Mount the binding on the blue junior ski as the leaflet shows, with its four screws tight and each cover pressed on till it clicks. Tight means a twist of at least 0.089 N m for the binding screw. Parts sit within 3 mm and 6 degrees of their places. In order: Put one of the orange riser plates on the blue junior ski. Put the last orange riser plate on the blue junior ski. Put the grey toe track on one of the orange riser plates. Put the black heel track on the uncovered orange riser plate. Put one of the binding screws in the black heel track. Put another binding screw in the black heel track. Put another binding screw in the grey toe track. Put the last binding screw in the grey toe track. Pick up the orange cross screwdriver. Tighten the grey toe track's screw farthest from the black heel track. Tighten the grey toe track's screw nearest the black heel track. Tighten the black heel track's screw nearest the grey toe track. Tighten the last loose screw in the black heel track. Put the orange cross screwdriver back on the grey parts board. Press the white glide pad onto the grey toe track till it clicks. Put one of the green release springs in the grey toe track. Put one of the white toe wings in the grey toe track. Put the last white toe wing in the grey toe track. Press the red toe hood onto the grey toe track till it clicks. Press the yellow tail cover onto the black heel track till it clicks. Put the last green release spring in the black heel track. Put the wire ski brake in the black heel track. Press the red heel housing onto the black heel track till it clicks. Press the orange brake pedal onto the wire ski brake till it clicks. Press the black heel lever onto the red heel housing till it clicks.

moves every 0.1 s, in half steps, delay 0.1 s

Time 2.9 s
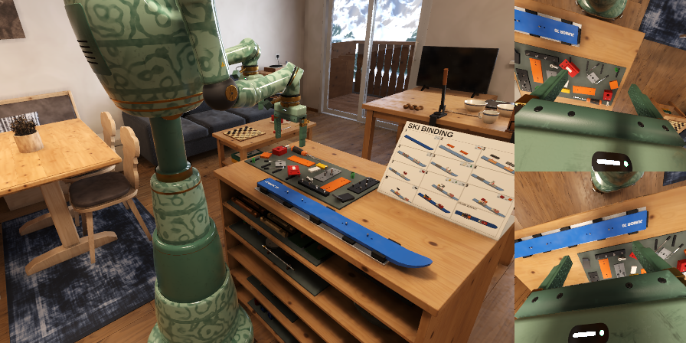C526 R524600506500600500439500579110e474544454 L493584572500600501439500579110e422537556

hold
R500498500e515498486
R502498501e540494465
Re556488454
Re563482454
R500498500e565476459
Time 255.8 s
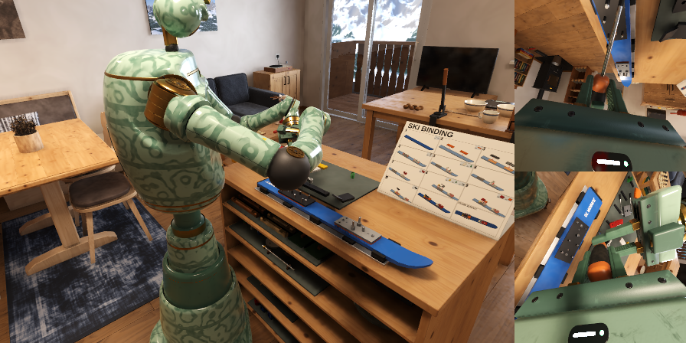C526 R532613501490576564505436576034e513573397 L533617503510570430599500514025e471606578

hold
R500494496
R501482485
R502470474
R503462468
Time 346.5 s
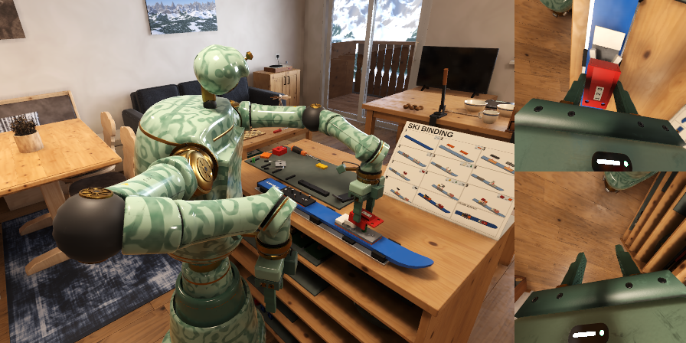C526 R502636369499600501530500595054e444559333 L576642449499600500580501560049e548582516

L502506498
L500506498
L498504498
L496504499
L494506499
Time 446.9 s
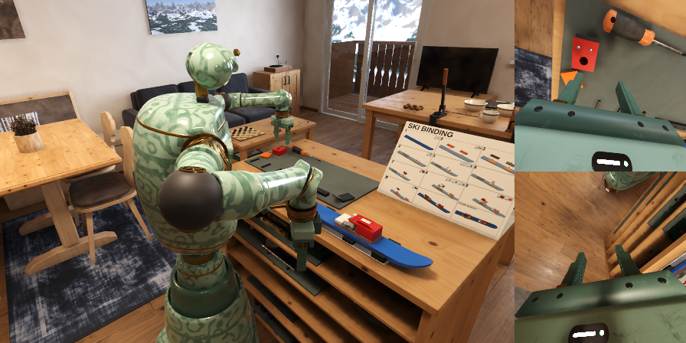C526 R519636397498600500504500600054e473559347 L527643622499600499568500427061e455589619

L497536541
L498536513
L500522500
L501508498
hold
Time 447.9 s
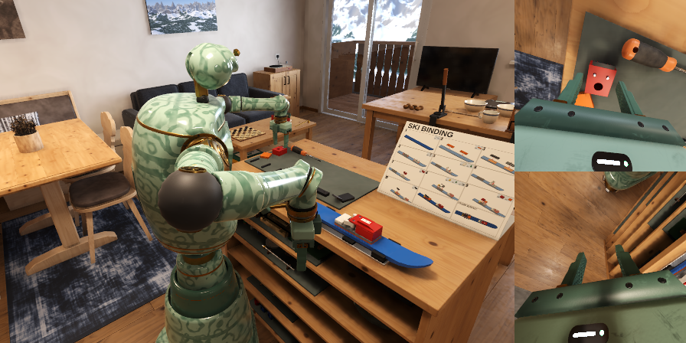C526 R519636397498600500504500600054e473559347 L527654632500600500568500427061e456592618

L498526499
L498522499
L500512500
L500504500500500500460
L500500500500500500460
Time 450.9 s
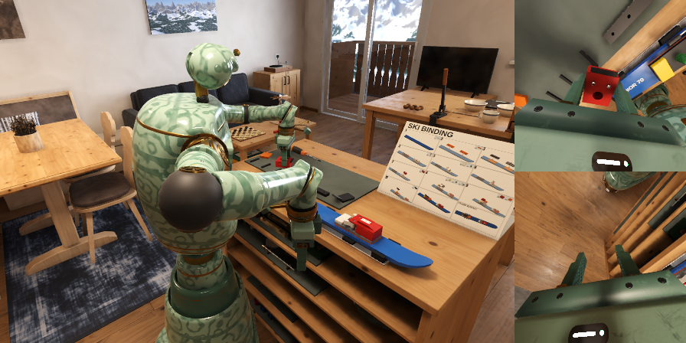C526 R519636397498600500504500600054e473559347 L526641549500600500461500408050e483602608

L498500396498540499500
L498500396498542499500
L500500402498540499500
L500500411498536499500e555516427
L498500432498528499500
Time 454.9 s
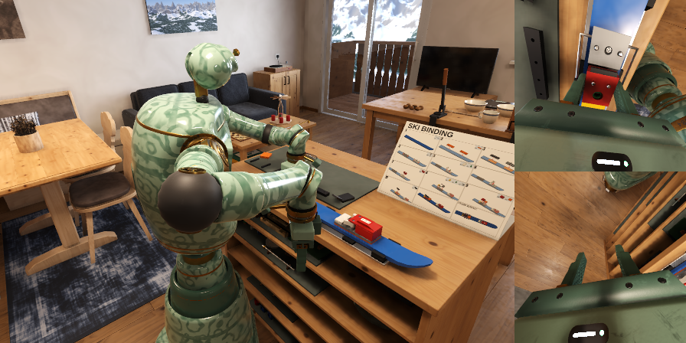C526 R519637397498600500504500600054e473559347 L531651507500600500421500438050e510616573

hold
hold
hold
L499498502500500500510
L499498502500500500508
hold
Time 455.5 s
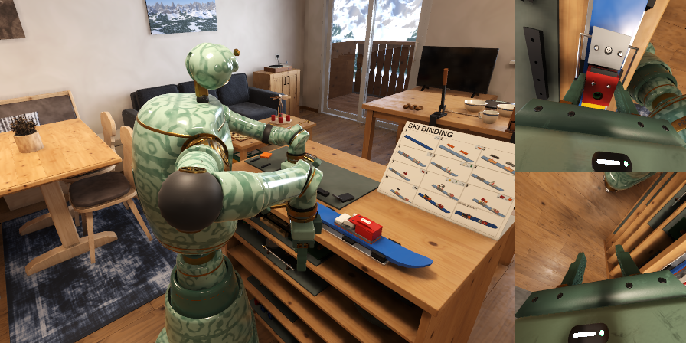C526 R519636397498600500504500600054e473559347 L531651507500600500421500438060e510616573

hold
L498498499
L498492499
L500484500
L499474502
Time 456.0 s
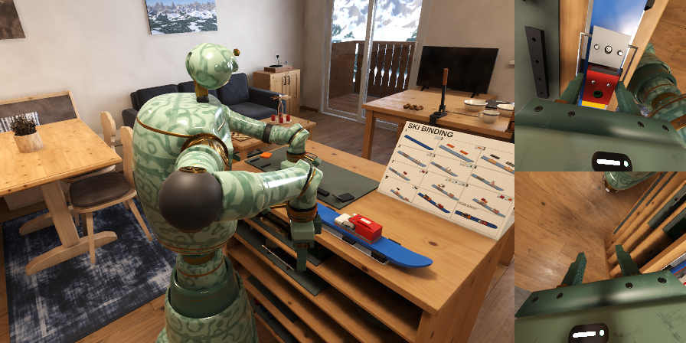C526 R519636397498600500504500600054e473559347 L531650507500600500421500438058e510615573

L499468502
L497466505499496502500
L495470522499480502500
L491478549500456500500
L484488572500436500500e467474571
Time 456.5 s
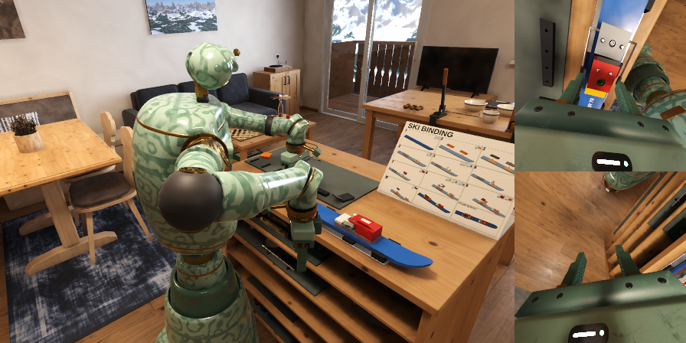C526 R519636397498600500504500600054e473559347 L530642510500600500429500430058e512607576

L482494585500424500500e452478579
L482498589502420501505e443476579
L481500591502418501500e436474578
L479500590501418503500e430474572
L481500591501418503500e425474565
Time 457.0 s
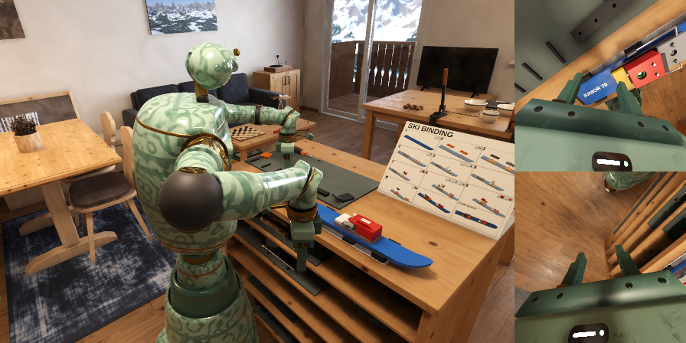C526 R519636397498600500504500600054e473559347 L525641534500600499494499400063e499600597

L481500591502418501500
L479500590502418501500
L480500588502420501500
L482500589502420501500
L481500591502420501500
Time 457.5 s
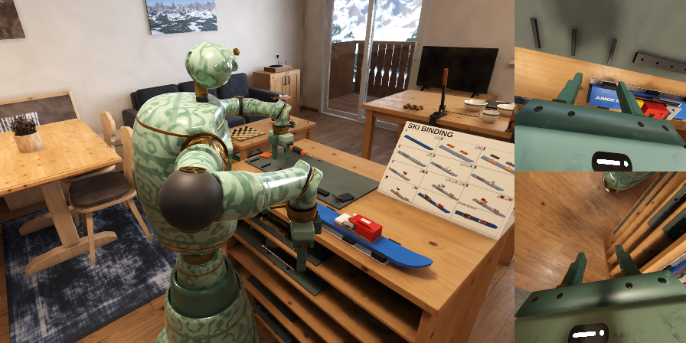C526 R519636397498600500504500600054e473559347 L520641558500600499566500424063e476593613

L479500590502418501500
L482500589502418501500
L482498589502420501500
L481500591502420501500
L479500590500420500500
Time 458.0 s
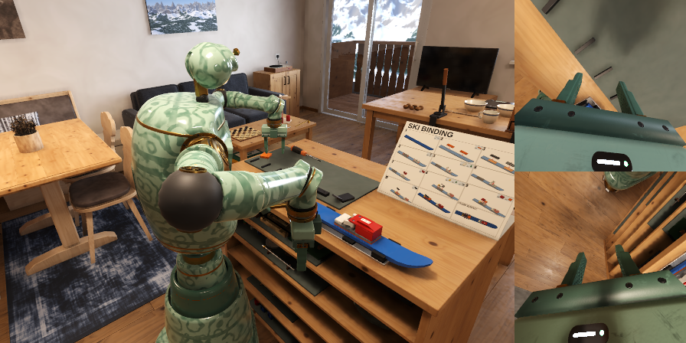C526 R519636397498600500504500600054e473559347 L515641583500600500600500492063e455585619

L480500588500420500500
L482500589502420501500
L481500591502420501500
L481500591502418501500
L482504585502422501500
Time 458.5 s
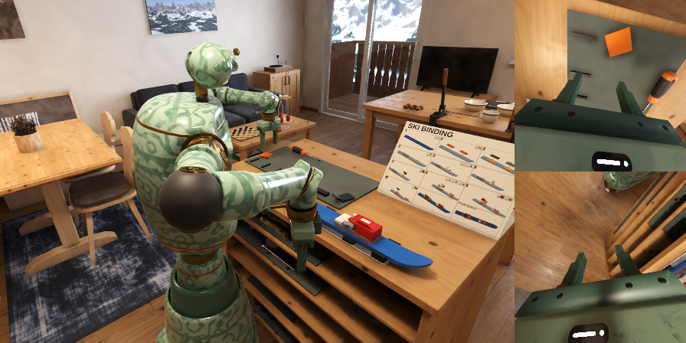C526 R519636397498600500504500600054e473559347 L510641608500600499577501564063e440578619

L483518574502434501500
L486532554500452500500
L494546526500476500500
L499552506
L500546500
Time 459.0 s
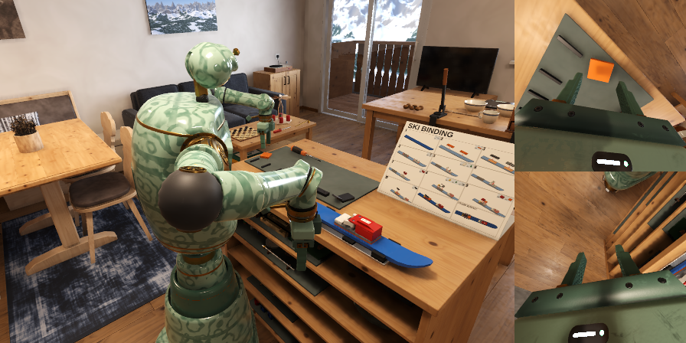C526 R519636397498600500504500600054e473559347 L507650622499600499540501591063e437577619

L499532497
L499514497
hold
hold
L500512500503500499500
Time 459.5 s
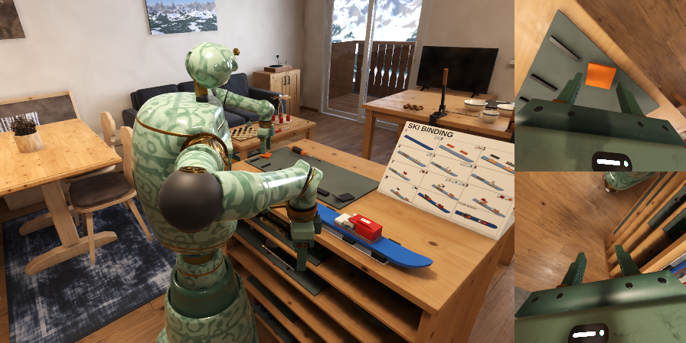C526 R519636397498600500504500600054e473559347 L507656622499600499541501591063e438578619

L500524500
L498528499
L498526499
L498516499
hold
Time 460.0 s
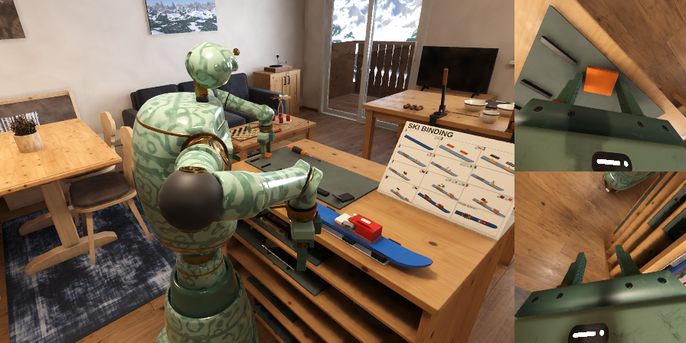C526 R519636397498600500504500600054e473559347 L507662622500600500541500591063e440580619

L500498500
L500498500501500498460
L500498500501500498460
L500500500500500500460
L500500500500500500490
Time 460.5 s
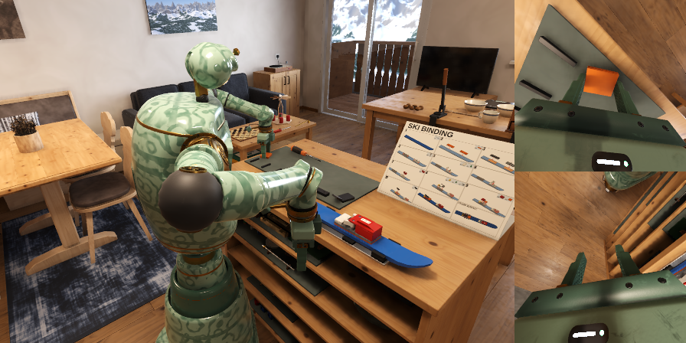C526 R519636397498600500504500600054e473559347 L507662622500600501541499591051e440580619

L500496500500500500490
L500482500500500500490
L500464500
L498446499
L499434497
L500428496
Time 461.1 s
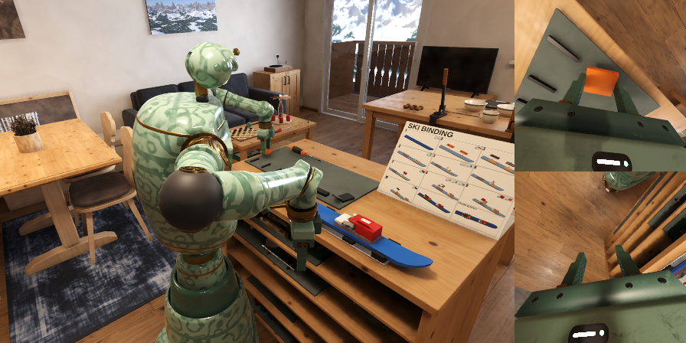C526 R519636397498600500504500600054e473559347 L507655622501600501541499591051e438578619

L505432487499502502500e491498500
L512452454499506502500e506508501
L520476420500510500500
L524492403500510500500
L527500397499512502500
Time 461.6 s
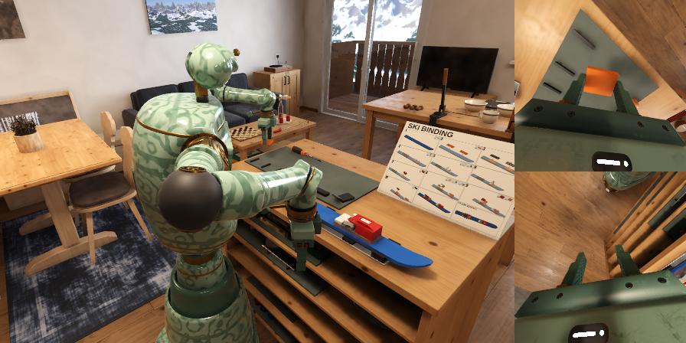C526 R519636397498600500504500600054e473559347 L509640612501600501545499589051e437577619

L527502397499512502500
L526502395497512501500
L526500395498512499500
L525500396500512500500e578528492
L527500397500512500500
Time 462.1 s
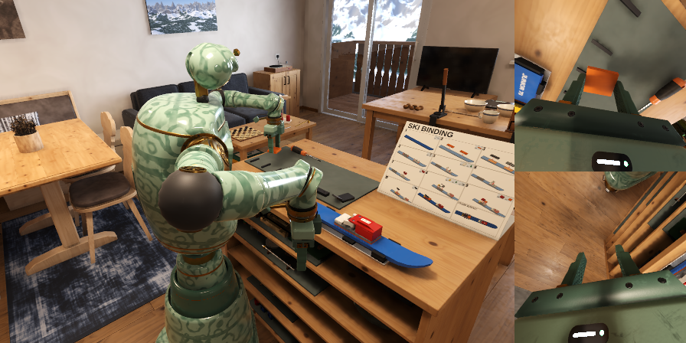C526 R519636397498600500504500600054e473559347 L517640584500600501554499584051e454585619

L527500397498512499500
L525500396497510501500
L525500396500510500500
L527500397500512500500
L527500397498512499500
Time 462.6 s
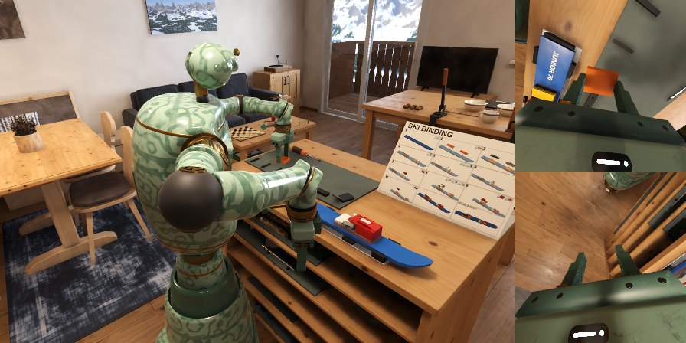C526 R519636397498600500504500600054e473559347 L524641556500600501563499578051e479592612

L524500398498512499500
L524500398498512499500
L527498397498512499500
L527498397498512499500e574508416
L525500396498510499500e566508413
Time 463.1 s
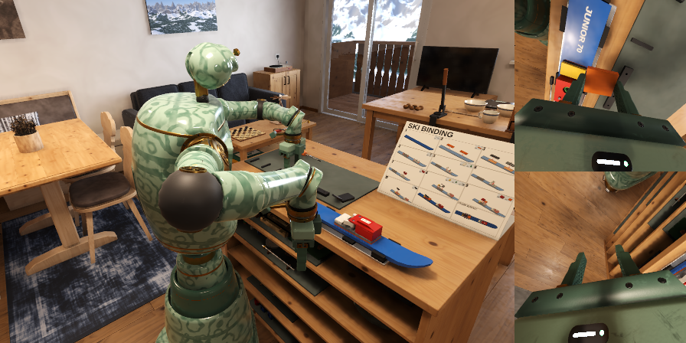C526 R519636397498600500504500600054e473559347 L531641528500600501571499570051e504594594

L525500396498510499500e559506409
L525500401498512499500e548504410
L523502411498510499500e537506418
L515508438498506499500e521512441
L510514467498504499500
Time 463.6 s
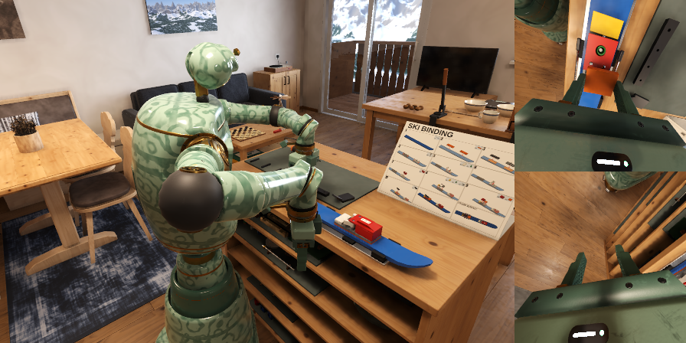C526 R519636397498600500504500600054e473559347 L538641500500600501578499563051e519595569

L505512487
hold
hold
hold
L500508500500502500500
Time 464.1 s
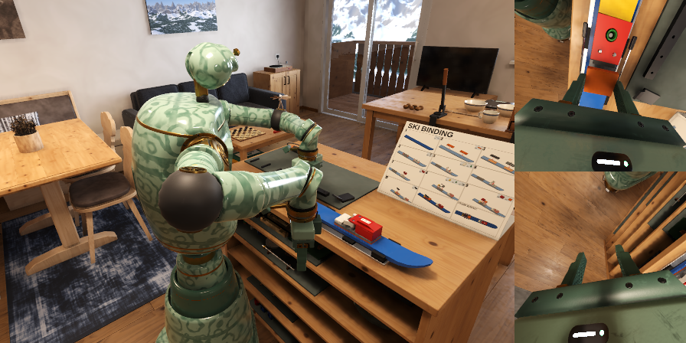C526 R519636397498600500504500600054e473559347 L539643496500600500579500561051e520597565

L500516500
L500520500
L500520500
hold
hold
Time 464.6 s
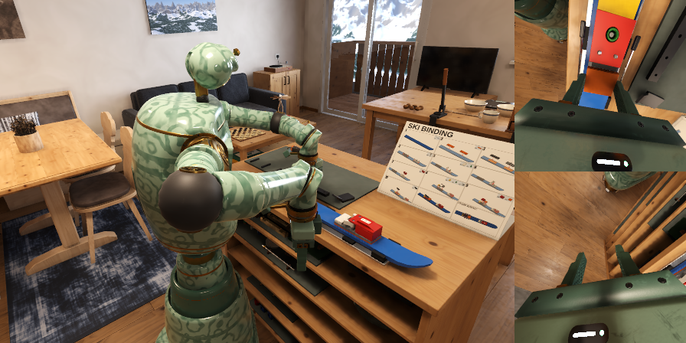C526 R519636397498600500504500600054e473559347 L540648496500600501579500561051e519600565

hold
L499502502
L499506502
L498508499
L498508499
L500510500
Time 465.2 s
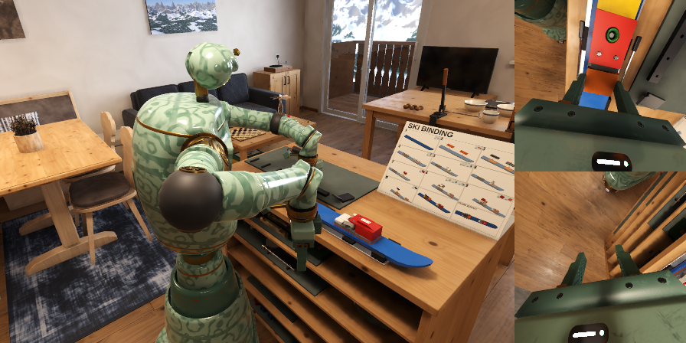C526 R519636397498600500504500600054e473559347 L540649496500600500579500561051e519601565

L500512500
L500516500
L500520500
L500526500
L502500501500500500500
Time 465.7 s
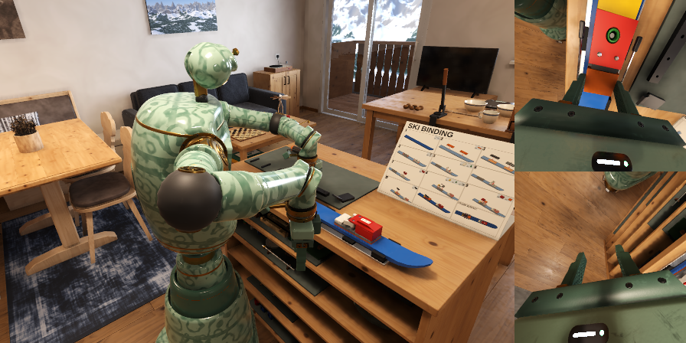C526 R519636397499600500504500600054e473559347 L539649496501600501579499561052e519601565

L501488498
hold
hold
hold
hold
L500498500500500500500
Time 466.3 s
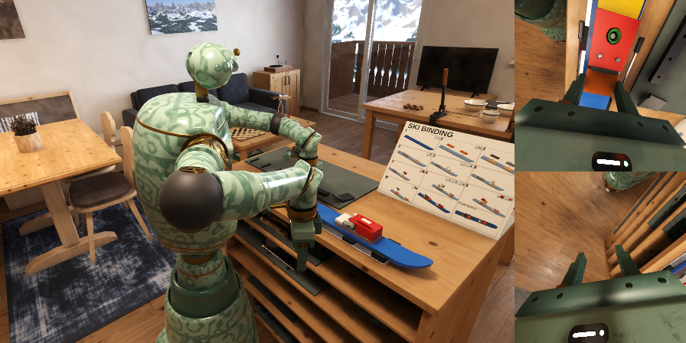C526 R519636397498600500504500600054e473559347 L540650496500600501579500561051e519602564

hold
L497498501
hold
L497496501500500500510
L499494502502500501509
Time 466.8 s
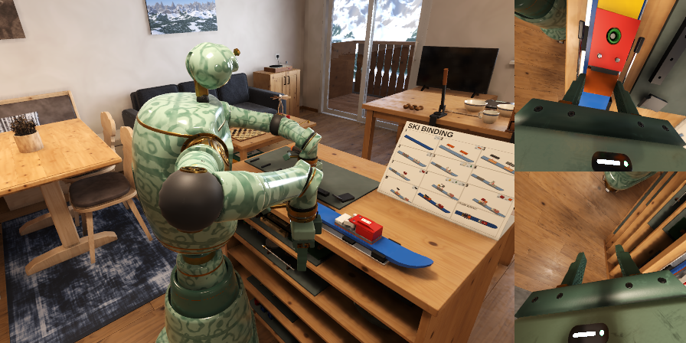C526 R519636397498600500504500600054e473559347 L539651496500600500579500561051e519602565

hold
hold
L498500499
L498492499
L499484502498500499500
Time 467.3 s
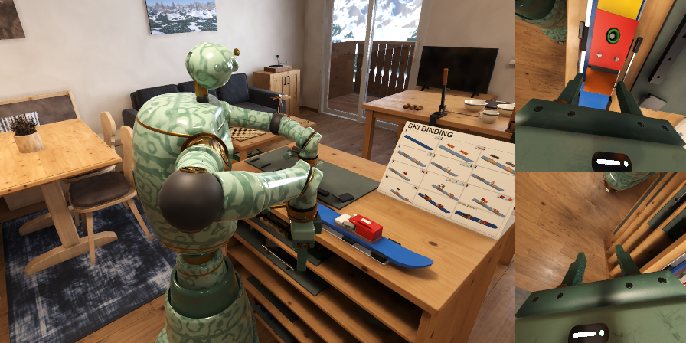C526 R519636397498600500504500600054e473559347 L539650496500600501579500561060e519601564

L499476502
L500470500
L504468502500496500500
L512468504500490500500
L534478513500470500500
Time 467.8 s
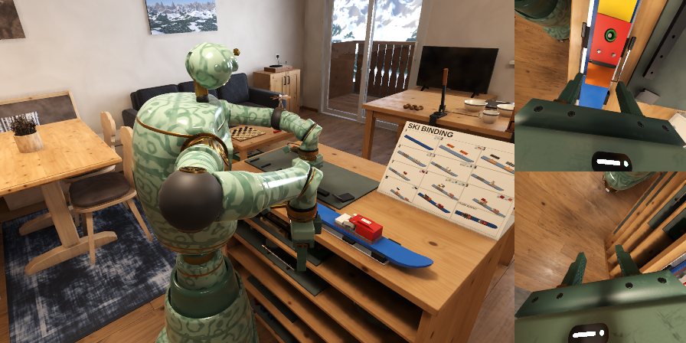C526 R519636397498600500504500600054e473559347 L540643496500600500578500563060e520596565

L559488521500448500500e502484505
L578494528500432500500e503488499
L584498529500426500491
L586500530498424499500
L586500530499422497500
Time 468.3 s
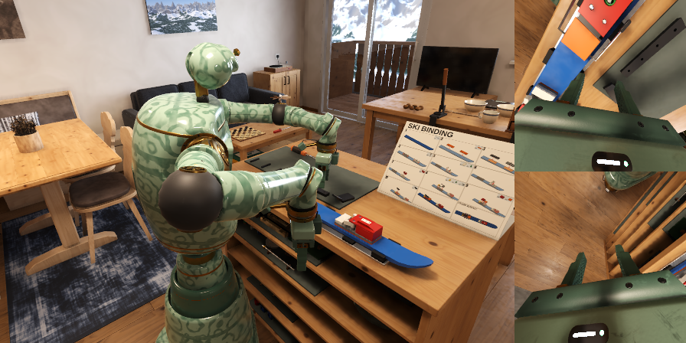C526 R519636397498600500504500600054e473559347 L558640502499600500533500594051e521591565

L588500531501422498500
L586500530501424498500
L572512525501434498500
L555530519501450498500
L532544512501472498500
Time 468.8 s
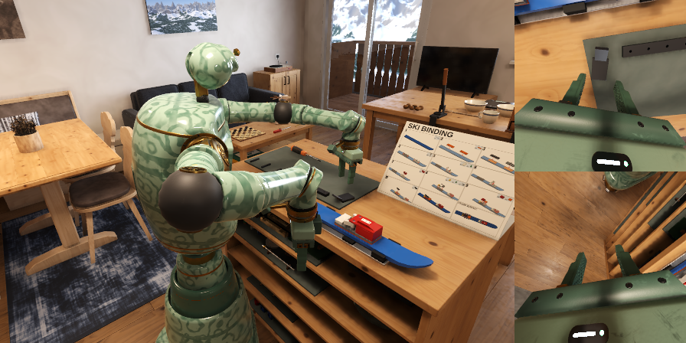C526 R519636397498600500504500600054e473559347 L580642510499600500467500594051e524587557

L511552505499490497500
L502548501
L500538500
L498522499
hold
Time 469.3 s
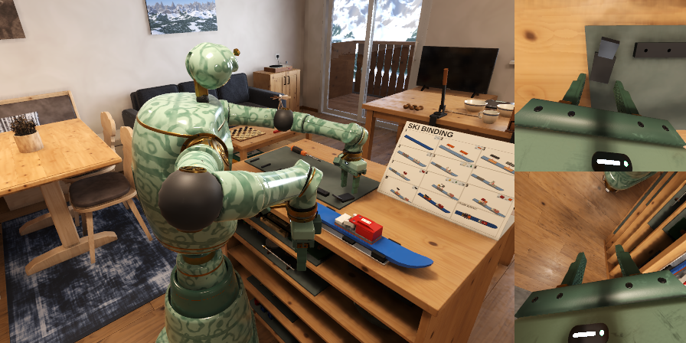C526 R519636397498600500504500600054e473559347 L583654511500600499459501591051e524593553

hold
L500498500
L500500500
L498506499
L497516501502500501500
L497522501
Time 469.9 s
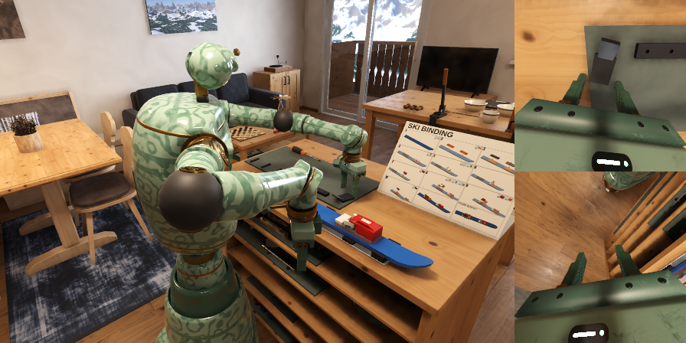C526 R519636397498600500504500600054e473559347 L583655511500600499460501591051e524594553

L496526498
L498524499500498500500
L499520502
L497512501
L498504499500500500460
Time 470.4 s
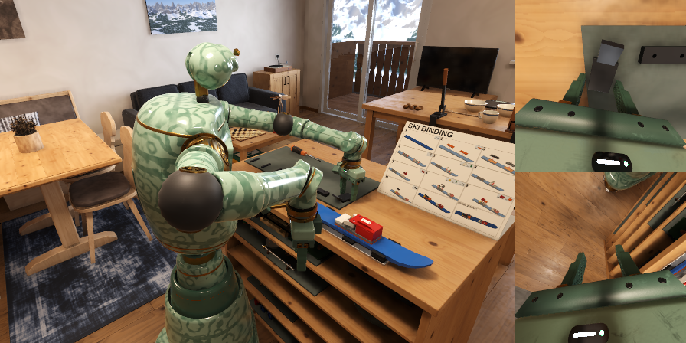C526 R519636397498600500504500600054e473559347 L583661511500600500459500591051e523598551

L500500500500500500460
L500498500500500500460
L500500500500500500490
L499498502500500500490
L499484502500500500490
L500466500
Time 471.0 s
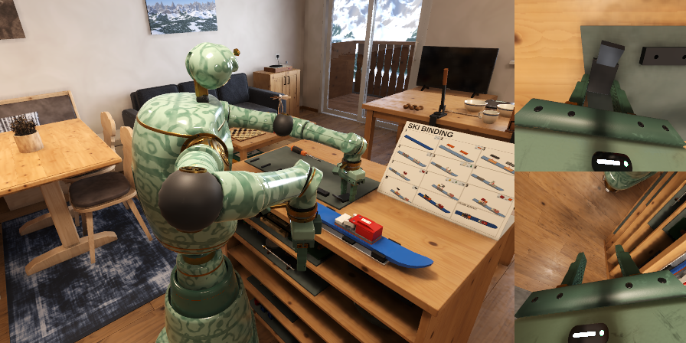C526 R519636397498600500504500600054e473559347 L583662511500600500459500591039e523598551

L498448499
L498436499
L496430498500502500500
L492430498500508500500
L464450495500532500500
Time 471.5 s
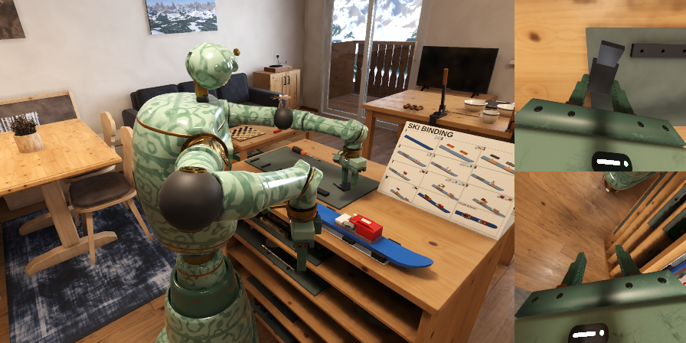C526 R519636397498600500504500600054e473559347 L582648511500600500459500591039e524591554

L430474492499560502500
L411492491499576502500
L403500489501582503500
L402504486501582503500
L403506487501582503500
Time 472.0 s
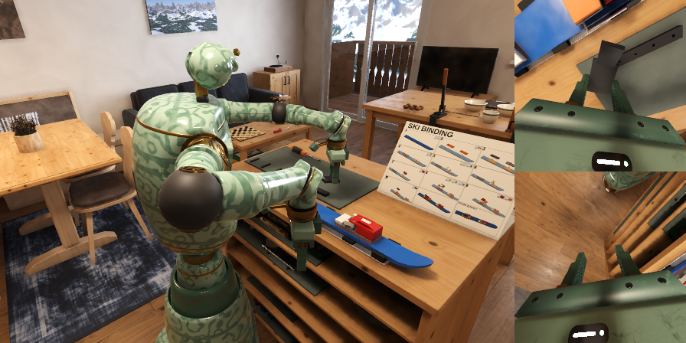C526 R519636397498600500504500600054e473559347 L565641509501600500512500599039e521590567

L407506489501580503500e485524526
L413504490501574503500e487526518
L431504490499558502500
L452504494501540503500
L473502495501522503500
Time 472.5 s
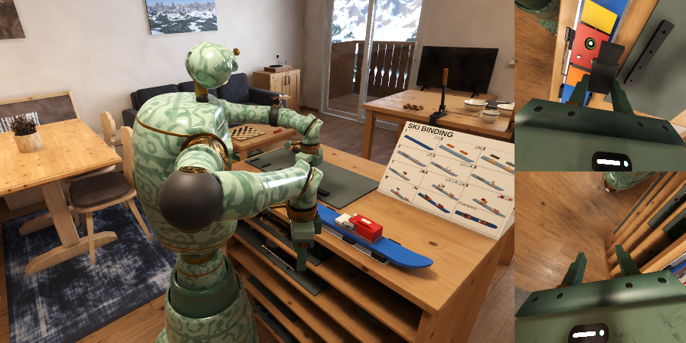C526 R519636397498600500504500600054e473559347 L542642506501600500572499569039e517596574

hold
hold
hold
L486502502500502500500
L471504504
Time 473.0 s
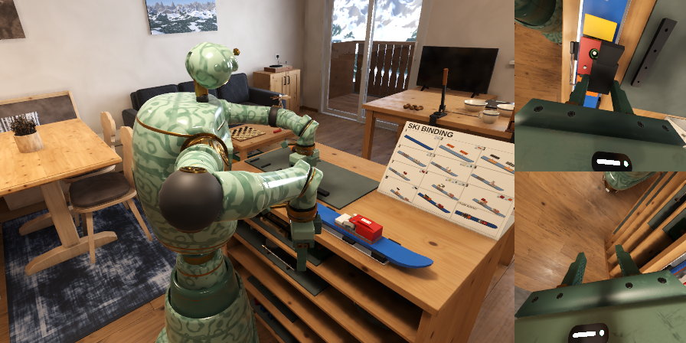C526 R519636397498600500504500600054e473559347 L538642505500600500579500562039e517596574

L466506505
L471508504
L483504503
L493500501
hold
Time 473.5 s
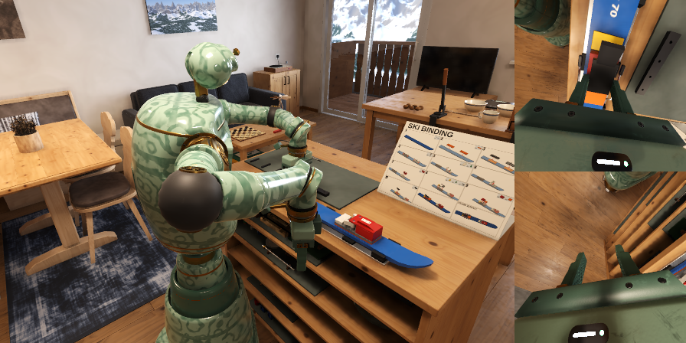C526 R519636397498600500504500600054e473559347 L532644506500600500579500561039e516597576

hold
L500500500
L500504500
L500508500
L500508500
L500508500
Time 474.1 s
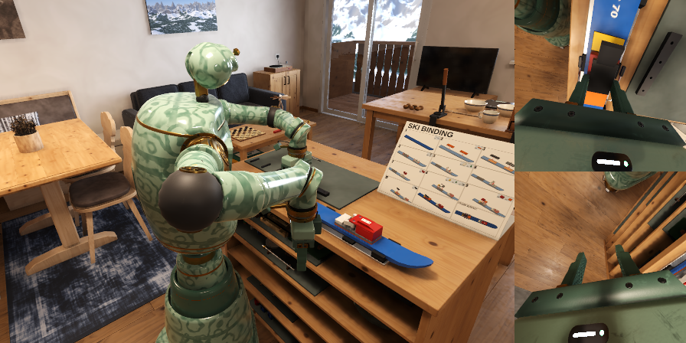C526 R519636397498600500504500600054e473559347 L532645506500600500579500561039e516597576

L500512500
L500516500
L500520500
L500516500
L500518500
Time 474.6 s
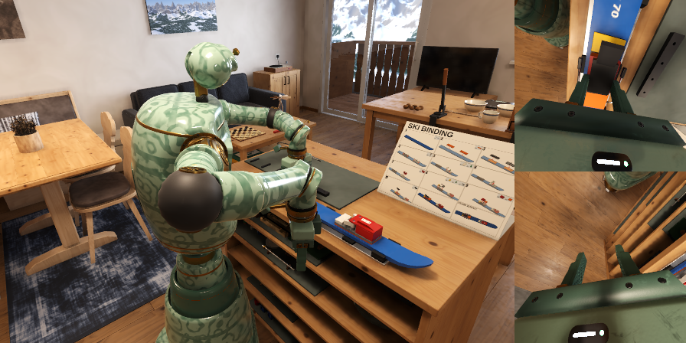C526 R519636397498600500504500600054e473559347 L531646506500600501579499561039e515598576

L500522500
L502500501
hold
hold
hold
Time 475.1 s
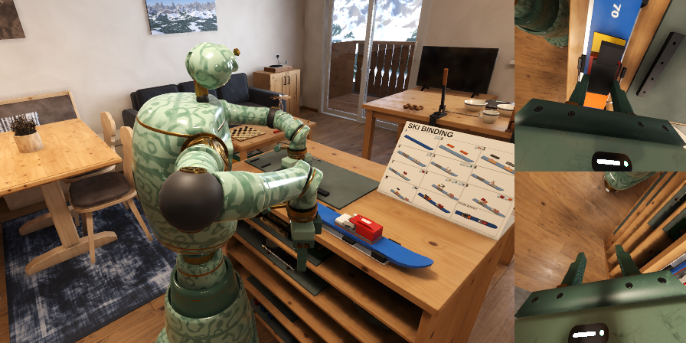C526 R519636397498600500504500600054e473559347 L532646506500600500579500561039e515598576

hold
hold
L500500500
hold
hold
hold
L500500500500500500500
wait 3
L500500500500500500510
L500500500500500500509
hold
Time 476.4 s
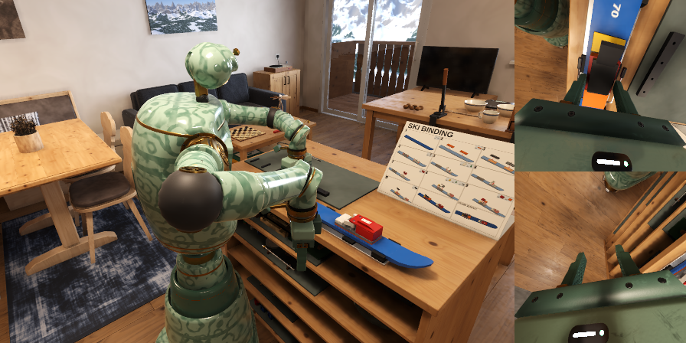C526 R519636397498600500504500600054e473559347 L532647506500600501579499561049e515598576

L498494499
L498488499
L500480500
L500470500499500502500
L496456509
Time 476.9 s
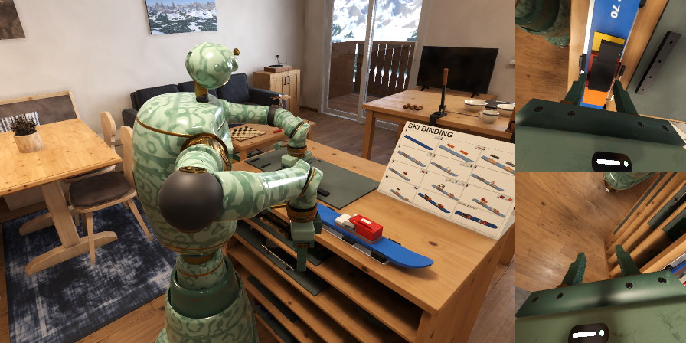C526 R519636397498600500504500600054e473559347 L532643506500600500579500561048e516596576

L492444521
L484448546
L474462570500500500540e462476566
L468470585500500500540e448486577
L468474587500500500530
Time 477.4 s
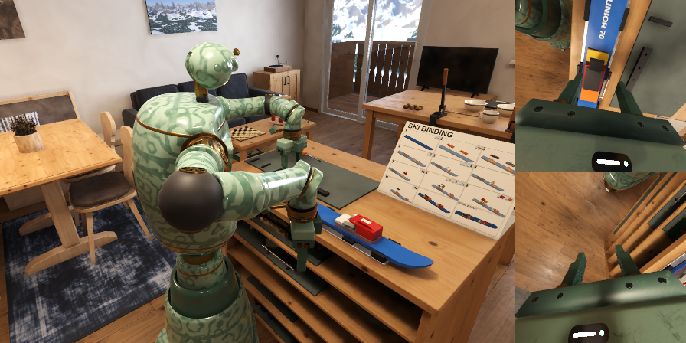C526 R519636397498600500504500600054e473559347 L527631518500600500579500561075e512586585

L469474583
L473476576
L478482561
L483488543
L491494522
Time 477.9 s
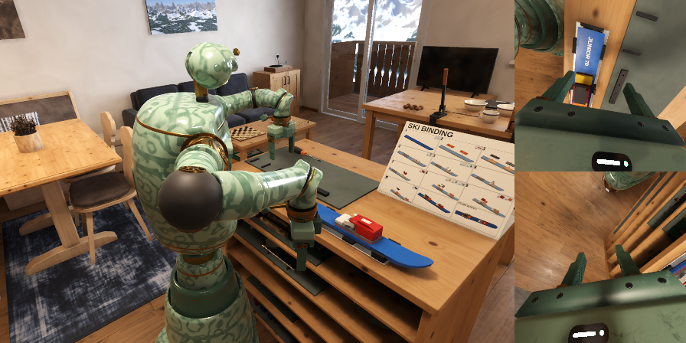C526 R519636397498600500504500600054e473559347 L520625537501600499579500561090e495582603

hold
hold
hold
L499498502
hold
